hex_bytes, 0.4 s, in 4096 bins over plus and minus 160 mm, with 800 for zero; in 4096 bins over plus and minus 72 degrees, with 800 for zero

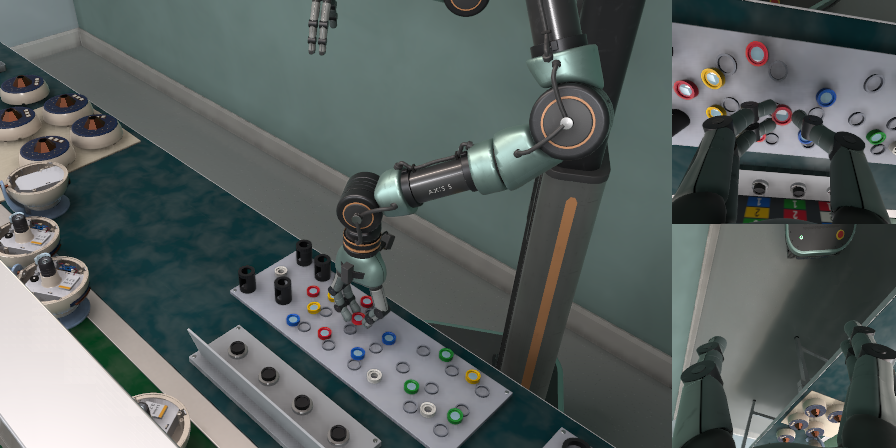R -20 627 1513, 0 100 0, -23 0 -97, 126, tips 0 -75 146, 12 74 147, -12 74 147. L 44 853 865, 0 100 0, 75 0 -66, 17, tips 0 17 145, 12 -17 146, -12 -16 146. Base. Camera 893, 0 61 79, 100 -1 0

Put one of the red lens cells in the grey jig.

8028087FD800800800000800800800800800800800800800385ACF7C1800800800FCE800800800800800800800800800800800800
